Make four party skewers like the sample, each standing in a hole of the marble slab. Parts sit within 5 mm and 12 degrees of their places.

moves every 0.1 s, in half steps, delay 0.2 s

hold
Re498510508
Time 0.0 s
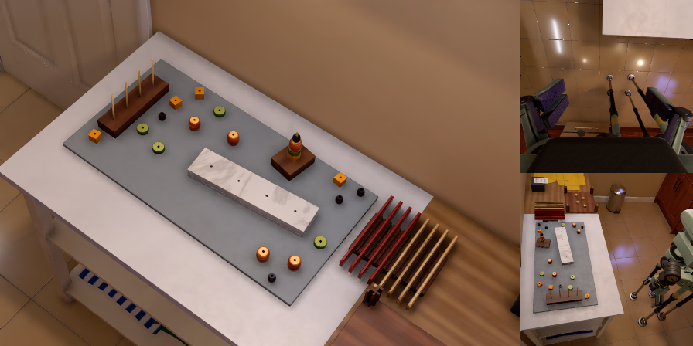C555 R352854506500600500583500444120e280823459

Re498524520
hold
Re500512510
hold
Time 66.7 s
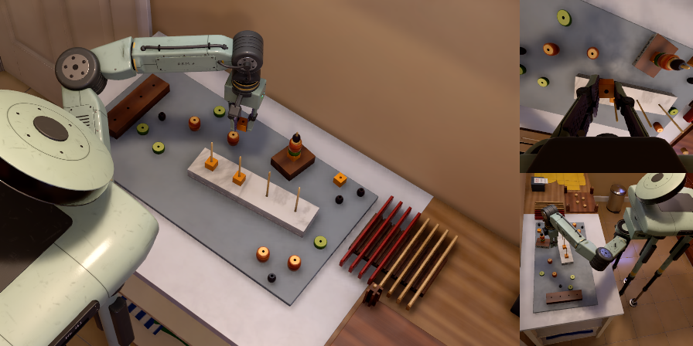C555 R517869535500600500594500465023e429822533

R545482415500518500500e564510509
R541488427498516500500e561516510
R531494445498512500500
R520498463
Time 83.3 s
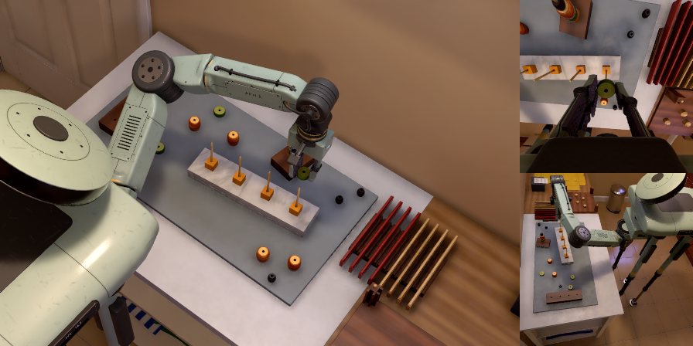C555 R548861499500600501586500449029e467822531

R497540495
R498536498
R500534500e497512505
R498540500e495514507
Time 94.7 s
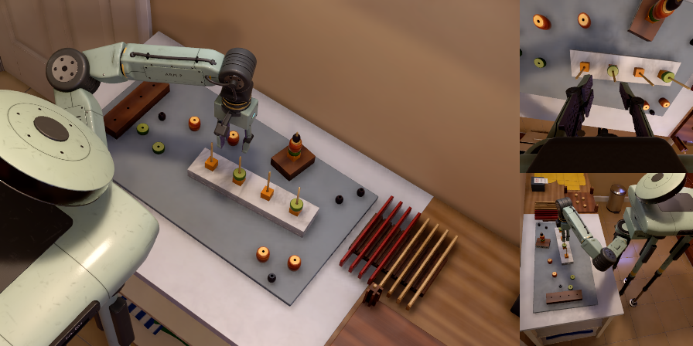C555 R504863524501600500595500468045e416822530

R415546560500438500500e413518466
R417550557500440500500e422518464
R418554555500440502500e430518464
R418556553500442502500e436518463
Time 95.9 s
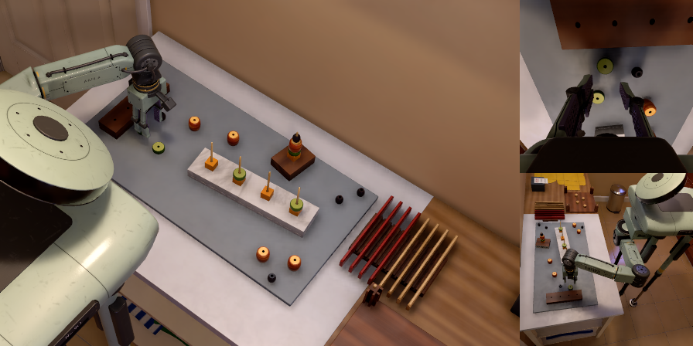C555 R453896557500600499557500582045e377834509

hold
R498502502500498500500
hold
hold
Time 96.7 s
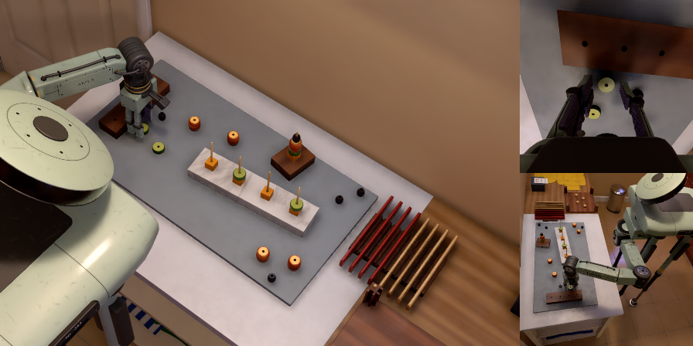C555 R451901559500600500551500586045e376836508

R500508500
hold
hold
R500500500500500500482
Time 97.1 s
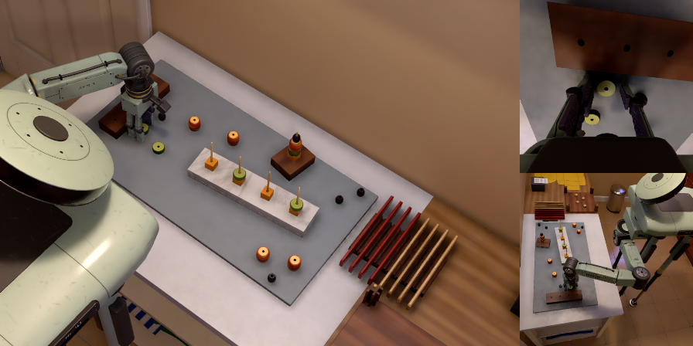C555 R451903559500600500551500586045e376837509

hold
hold
hold
hold
hold
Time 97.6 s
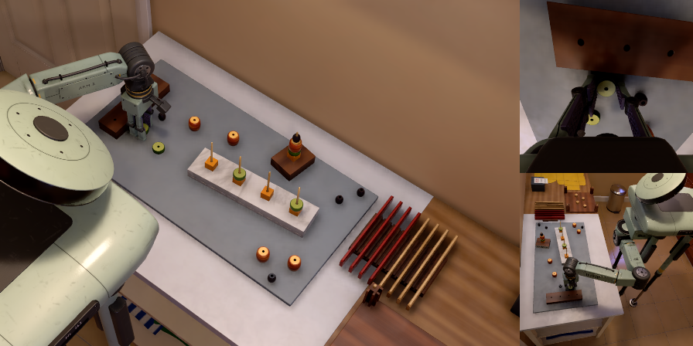C555 R451903559500600500551500586031e376837509

R500498500
R502486500
R505470497500504500500
R516452489500514500500
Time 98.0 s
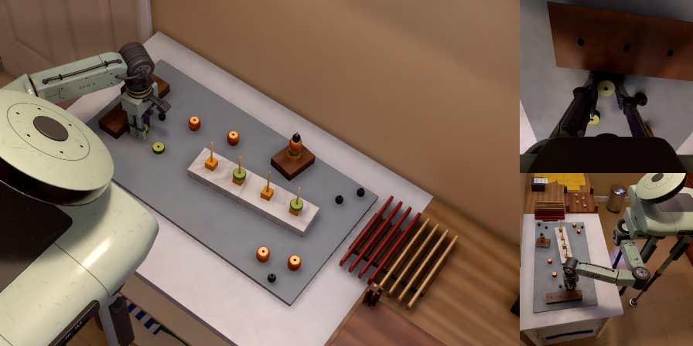C555 R451902559500600500551500586030e376837509

R531434480500524500500e516466503
R547424467500536502500e524462511
R559424459500546502500e531468518
R569426452498554500500e538472524
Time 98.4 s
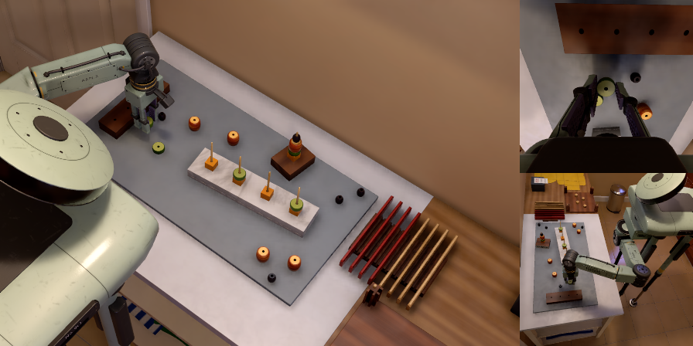C555 R457889555500600501565500576030e379831509

R571430451498556500500e542476527
R575434450498558500500e549478532
R578442448498560500500e554480535
R582446445498564500500
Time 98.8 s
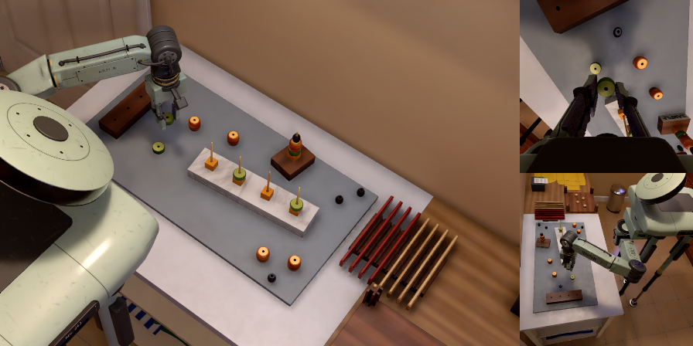C555 R472873545500600500590500544030e388825515

R581452443500564500500
R573464449500558500500
R564476458500548500500
R545486470498534500500e541494518
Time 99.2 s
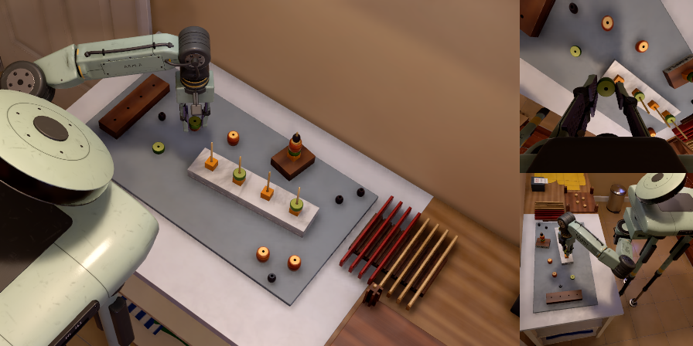C555 R489863533499600501600501499030e402822523

R526496483498520498500
hold
R502500498
R500500500500500500500
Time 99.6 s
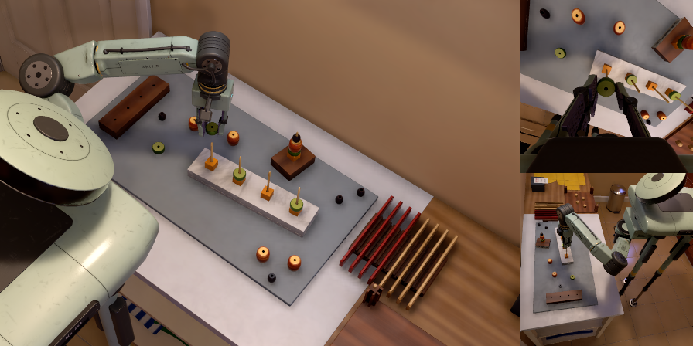C555 R496861529500600500598500481030e408822526

hold
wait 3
R499512494
R498526489
R498532489
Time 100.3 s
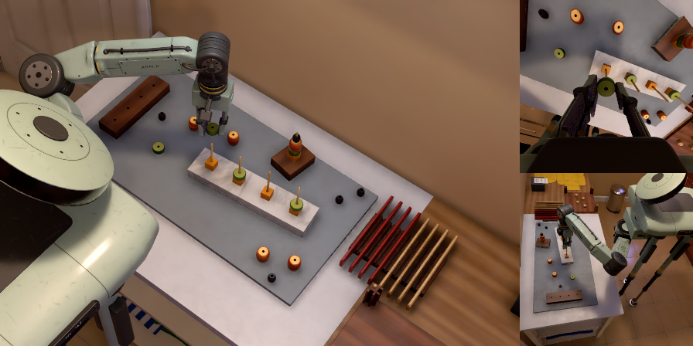C555 R496862529500600500598500481030e408822527

R499532494
R501530496
R500532498
R500540500
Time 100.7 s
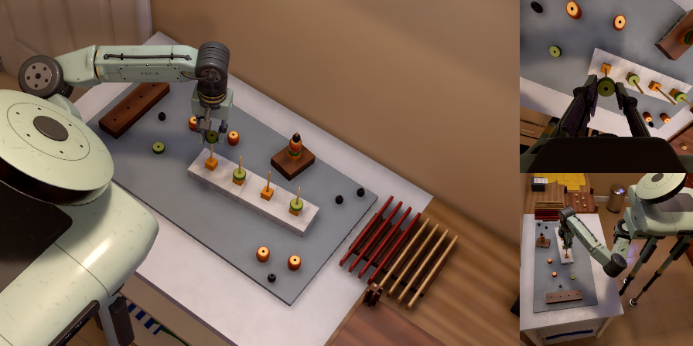C555 R496868527500600500598500481030e407825527

R500550502e495516503
R500560502
R500564502
R500556502
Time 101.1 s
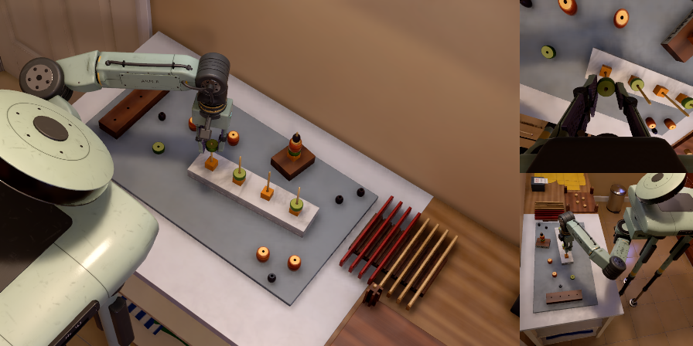C555 R496878527500600500598500481030e406829529

R500542502
R498526500
R500512500500500500515
R500506500500500500511
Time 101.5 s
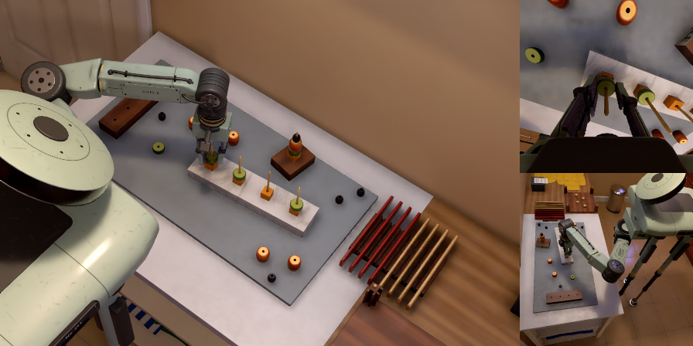C555 R496889527500600500598500481030e405834530

hold
hold
hold
hold
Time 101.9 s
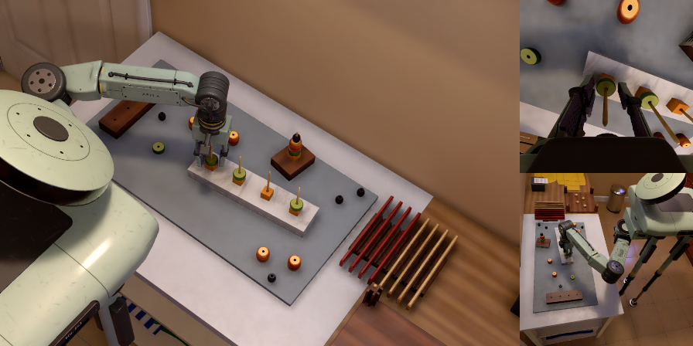C555 R496890527500600500598500481041e405834530

R500484500
R500466500e501478494
R500444500
R500426502
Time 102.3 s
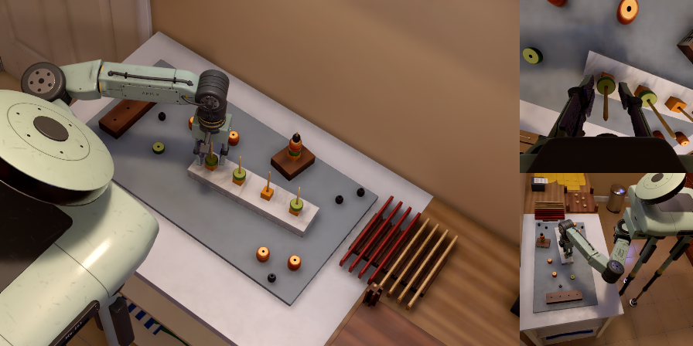C555 R496887527500600500598500481041e405832530

R496416507
R491416516500500500504
R474452540e484488487
R457494563e468510487
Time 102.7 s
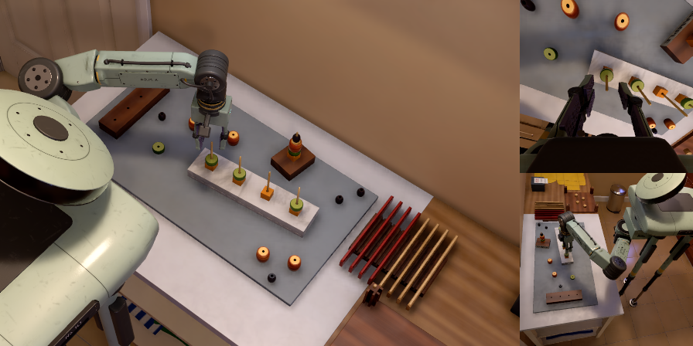C555 R495869529501600500598499481041e406826527

R446534565e457532489
R440556553e451544488
R437566538e446548483
R438570526e445544477
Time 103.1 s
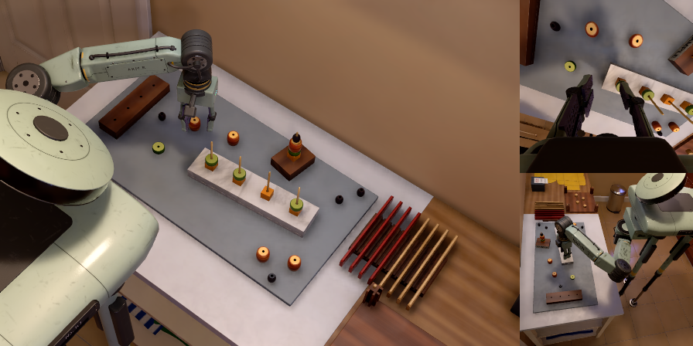C555 R484874542500600500598499481045e397832525

R433572517
R433570509
R440562502
R454550497
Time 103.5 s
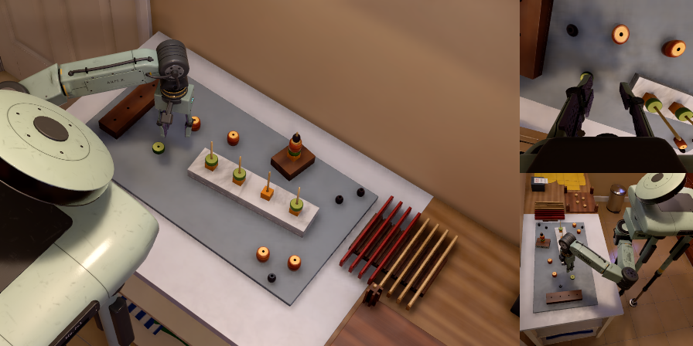C555 R470889546501600500598499481045e384842518

R466536495
R478522496
R490508500
R498504500500500502500
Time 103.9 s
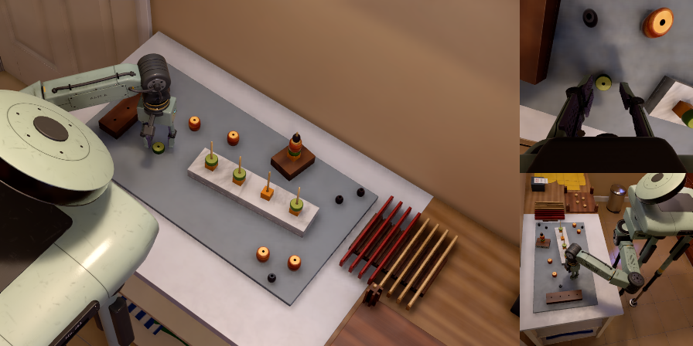C555 R462898545501600500598499481045e378848513

hold
hold
R500512500
R502526500e498504500
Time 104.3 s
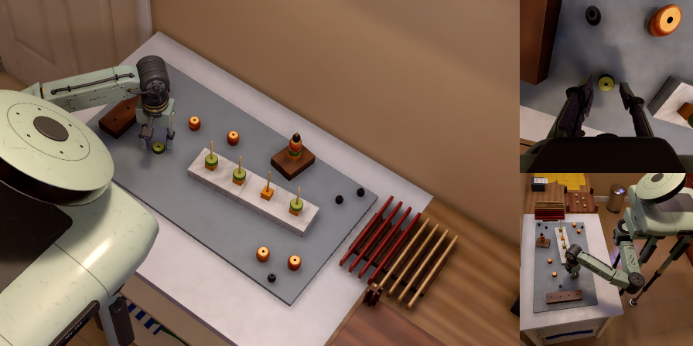C555 R462898545500600500598500481045e378848513

R502526500e498506500
R500516500
R500508500
hold
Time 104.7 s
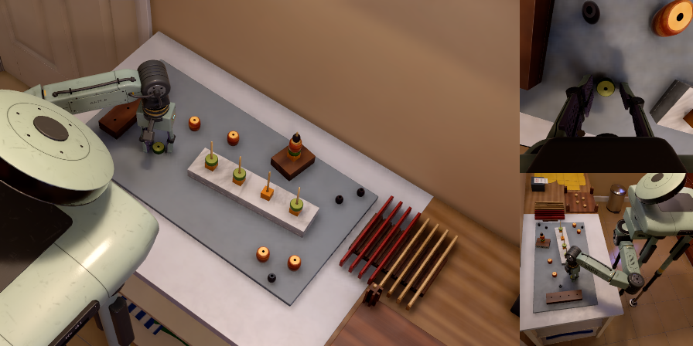C555 R462903545500600500598500481045e378850513

hold
hold
R500500500500500500482
hold
hold
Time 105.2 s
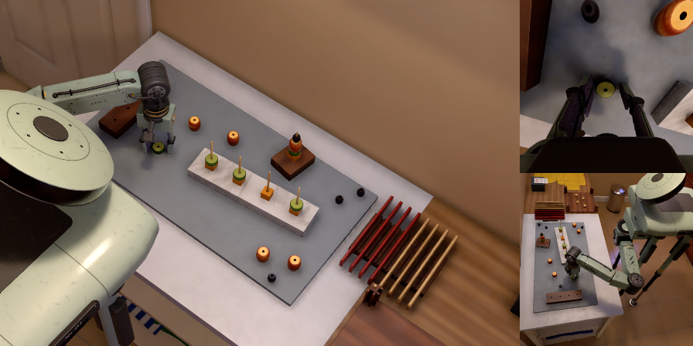C555 R462903545500600500598500481044e378850513

hold
hold
hold
R500492500
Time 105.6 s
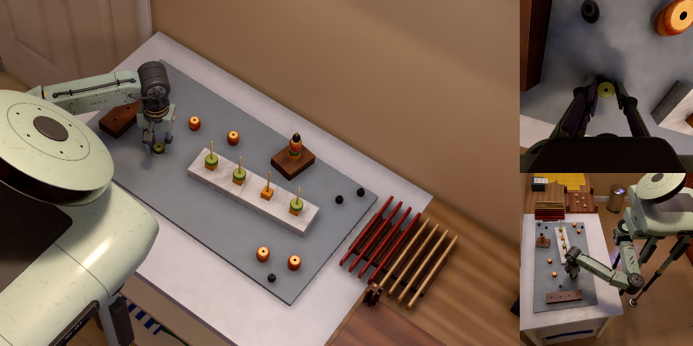C555 R462903545500600500598500481029e378850513

R500482500
R500462500
R502440498
R518426491e515458507
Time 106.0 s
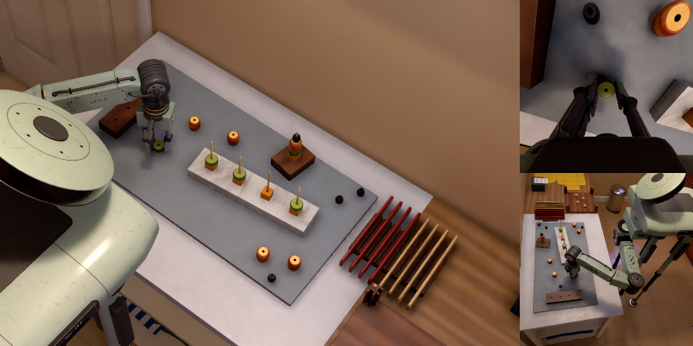C555 R462899545500600500598500481029e378848513

R538420481e531448518
R557422471e542444525
R566430464
R571438463
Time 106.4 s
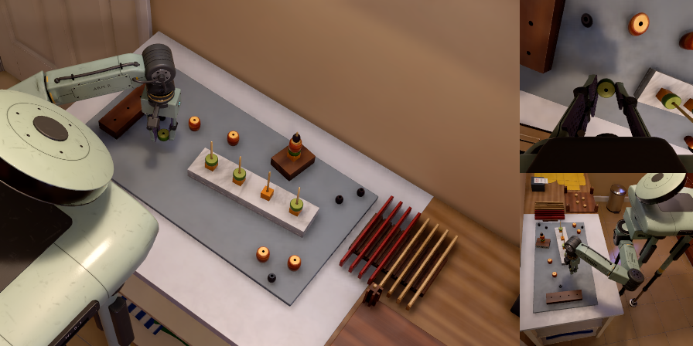C555 R469882541500600500598500481029e384838517

R575442462
R575448460
R580452457e571448520
R580456457
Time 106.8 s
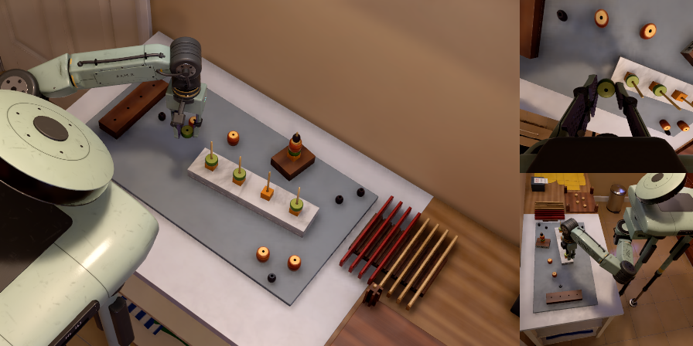C555 R485869533499600500598501481029e398828524

R584458456
R586466456e587480525
R589472452e594494529
R589482452
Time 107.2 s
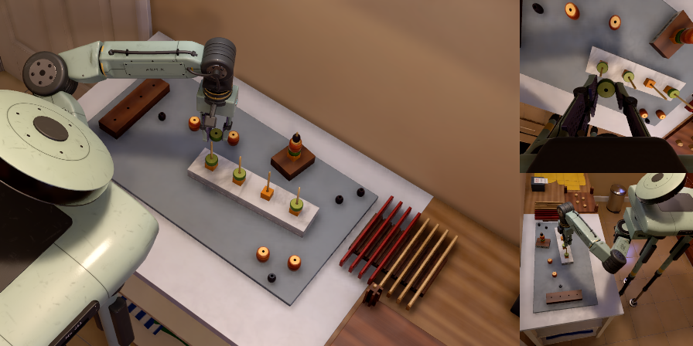C555 R503860523499600500598501481029e416819528

R589490452e598498518
R582500455e594514519
R571514463
R552518474
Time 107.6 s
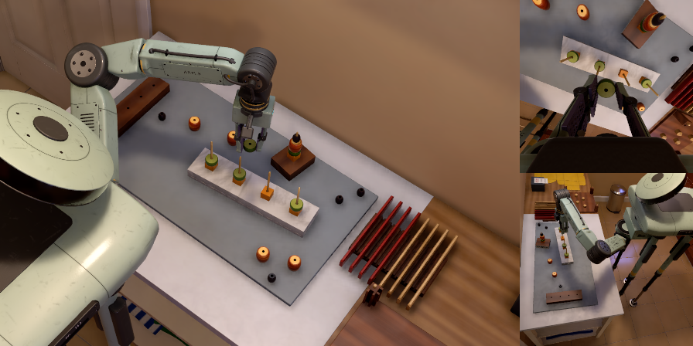C555 R522858514499600500598501481029e437819532

R532514482
R516508491
hold
R502502500
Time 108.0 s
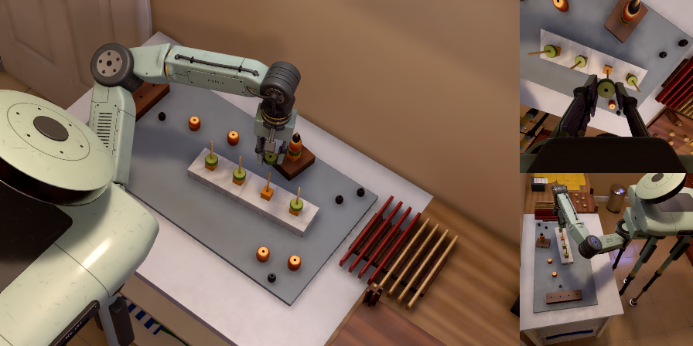C555 R530861509499600500598501481029e446819533

hold
R500500500
hold
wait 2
R499514496
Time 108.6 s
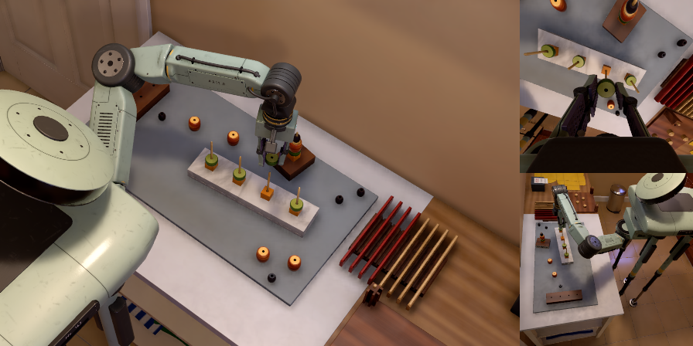C555 R531861509500600500598500481029e446819533

R498528491
R498534491
R497532493
R499530496
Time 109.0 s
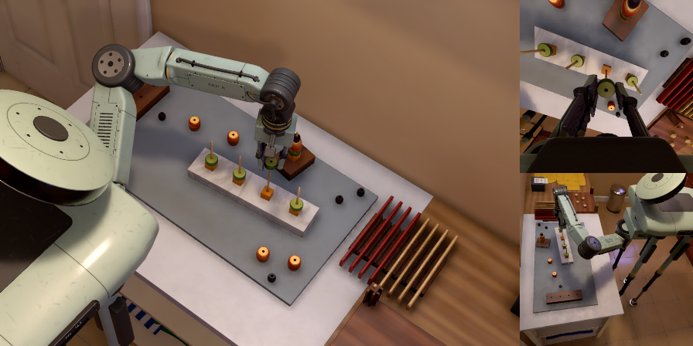C555 R530866508500600500598500481029e446821534

R500532498e495506503
R500540500
R498550500
R500560500
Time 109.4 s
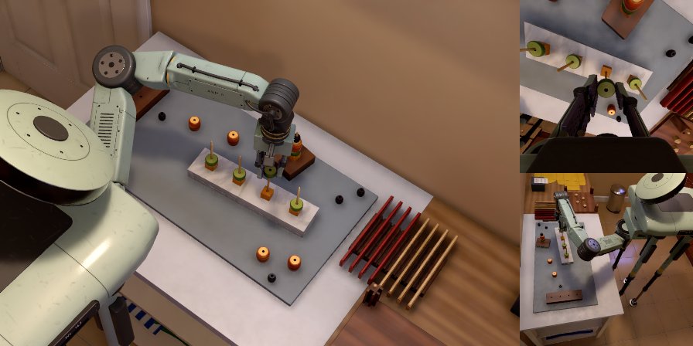C555 R530873507500600500598500481029e445824535

R500564500
R500556500
R500540500
R500524500
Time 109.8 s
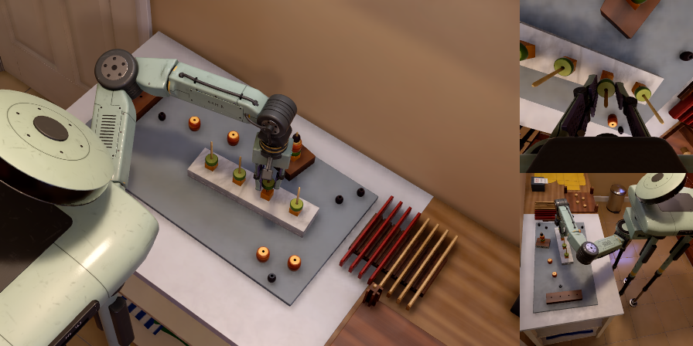C555 R530886507500600500598500481029e445830537

R500514500500500498511
hold
R500502500500500500500
Re501490496
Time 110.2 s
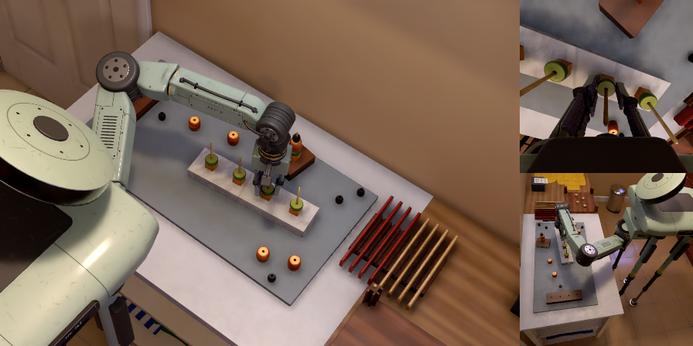C555 R530890507500600500598500481037e445832538

hold
hold
hold
R498486498
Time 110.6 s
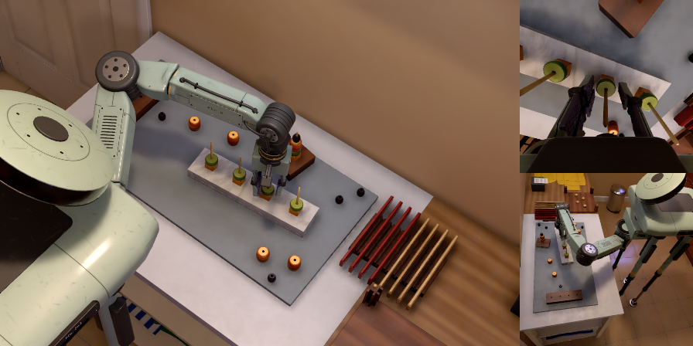C555 R530890507500600500598500481040e445831538

R498474489500500500505
R497480463
R496498436
R496512418
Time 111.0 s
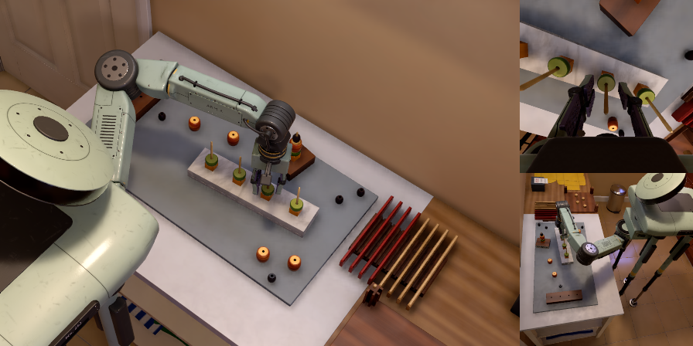C555 R530887504500600500598500481040e446829537

R494520409
R494522409e553520500
R494522409e559524500
R494518417
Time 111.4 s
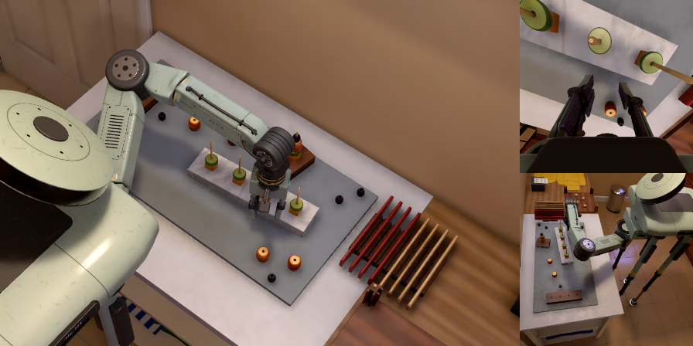C555 R529890485500600501598500481046e454829536

R495514434
R497508453
R498502471
R499500485
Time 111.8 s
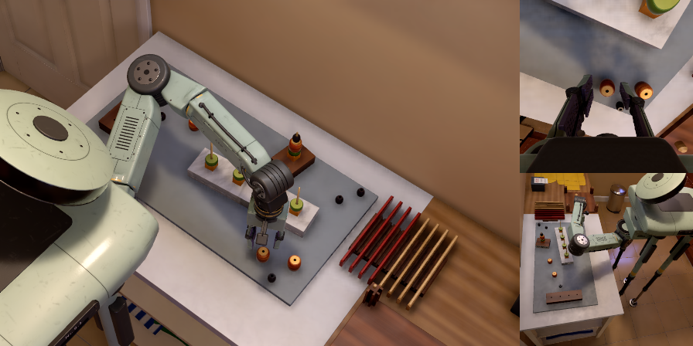C555 R528893470500600501598500481045e464830535

hold
hold
hold
R502524502
R501544504
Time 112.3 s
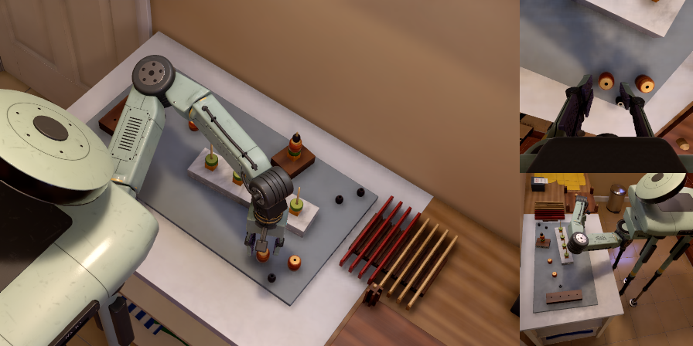C555 R528893469500600500598500481045e466830534

R499542504
R500530502
R500514500
hold
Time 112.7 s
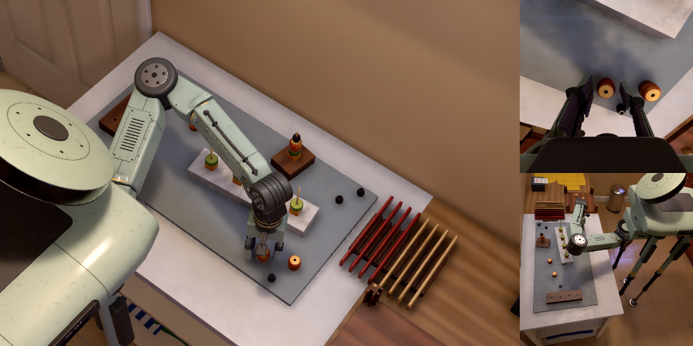C555 R528901469500600500598500481045e466834535

hold
R500500500500500500481
hold
hold
hold
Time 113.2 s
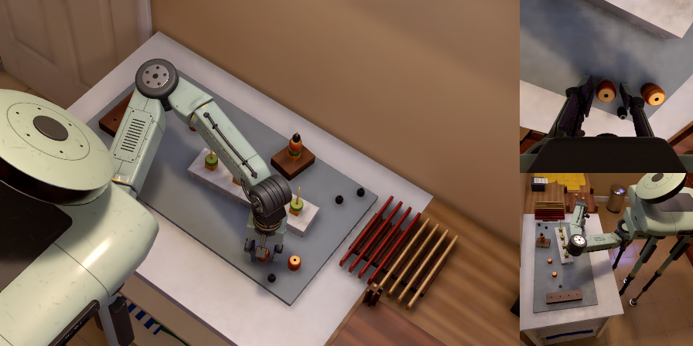C555 R528902469500600500598500481044e466834535

hold
hold
R500498500
R500486502
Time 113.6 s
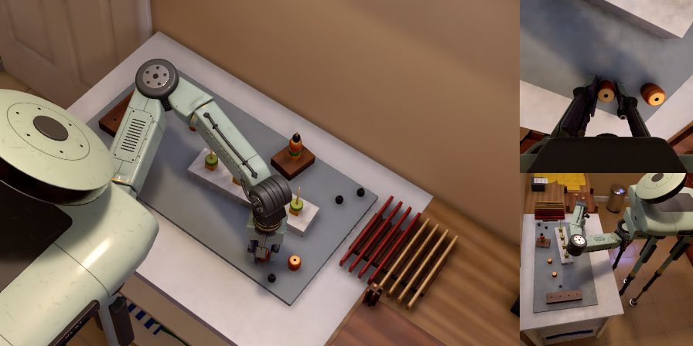C555 R528902469500600500598500481029e466834535

R499472506
R495452517e476476497
R491436533
R486426552
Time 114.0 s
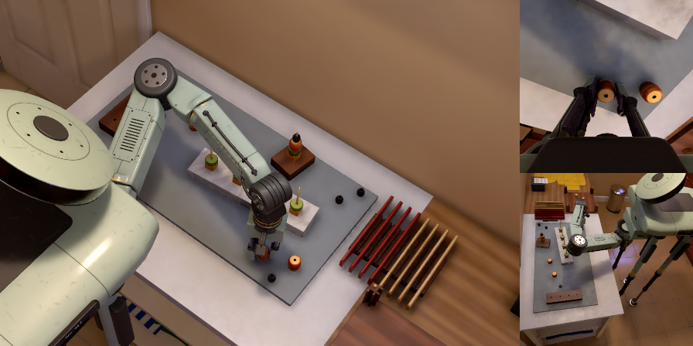C555 R528898470500600500598500481029e464831535

R483424566
R479428575
R478432581
R477436585
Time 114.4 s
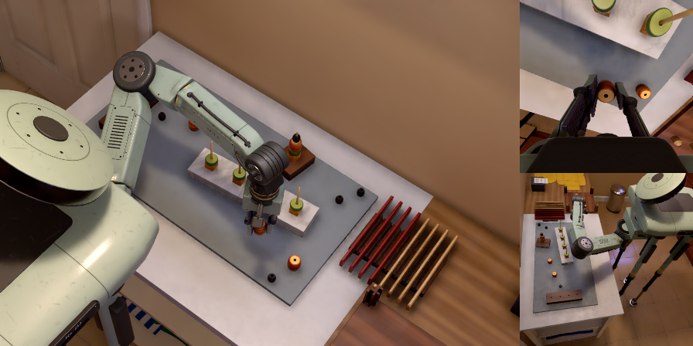C555 R524882482501600500598499481029e450829537

R476438591e439492498
R475446593
R475452593
R479464586
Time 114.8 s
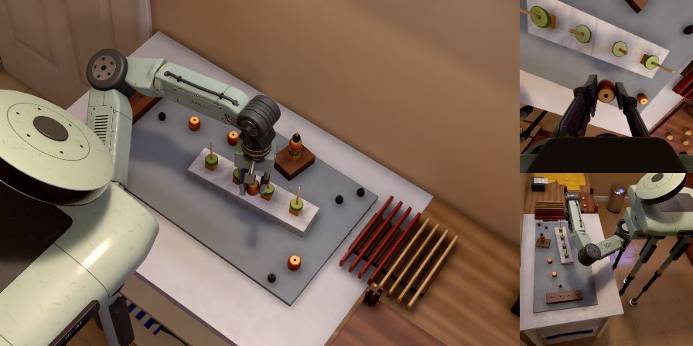C555 R519868501501600499598499481029e437828536

R482476572e465490493
R486488550e470478488
R492496531e480478488
R497500514
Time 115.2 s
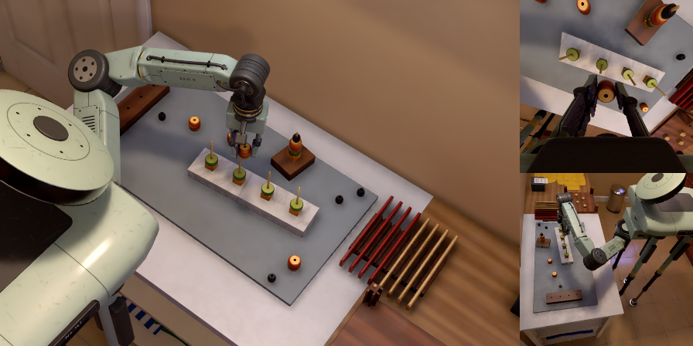C555 R514861518500600499598500481029e429827535

hold
R500500500502500500500
hold
hold
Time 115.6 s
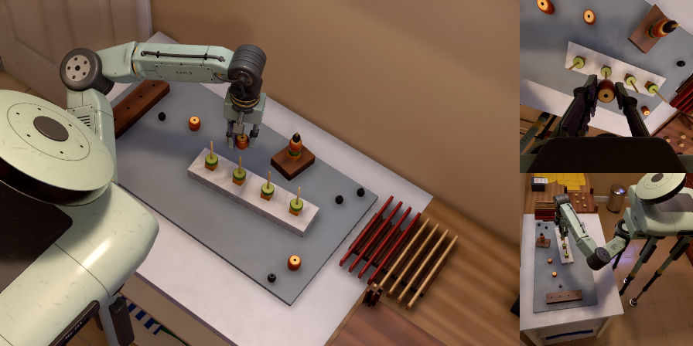C555 R513861520500600500598500481029e428825534

hold
hold
R499512496
R498524489
R498530491
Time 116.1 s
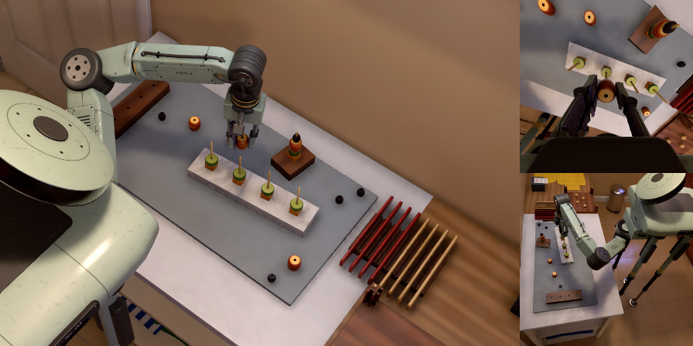C555 R514861520500600500598500481029e428826534

R497530493
R499530496
R500532498
R500548500
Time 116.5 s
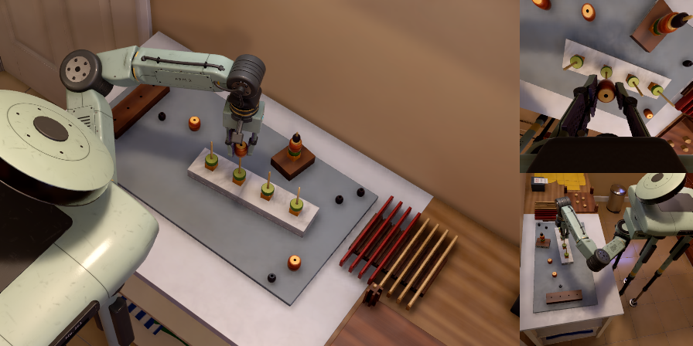C555 R513867518500600500598500481029e427829535

R500566500e493524507
R500568500
R500554500
R500534500
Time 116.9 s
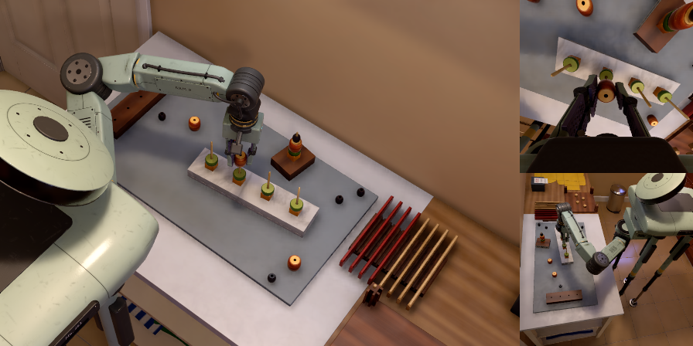C555 R513879518500600500598500481029e426834537

R500518500500500500511
hold
hold
hold
